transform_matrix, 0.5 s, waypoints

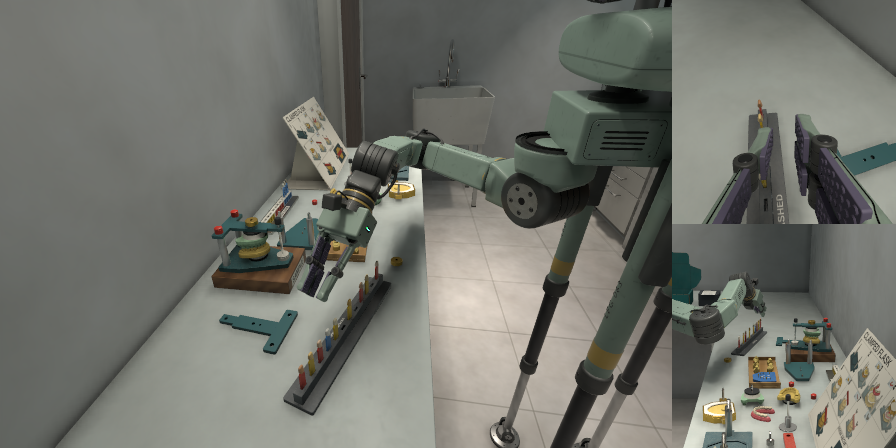R 600 267 138, 26 74 -62, 95 -33 0, 20. Base. Camera 427 691 503, 26 -84 -48, -96 -27 -5
matrix: 0.200 0.945 0.258 0.600 0.590 -0.326 0.739 0.267 0.782 0.004 -0.623 0.138; gripper: 0.020
base: 0.000 0.000 0.000

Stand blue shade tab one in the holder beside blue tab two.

matrix: 0.136 0.975 0.173 0.579 0.601 -0.220 0.768 0.290 0.788 0.000 -0.616 0.106
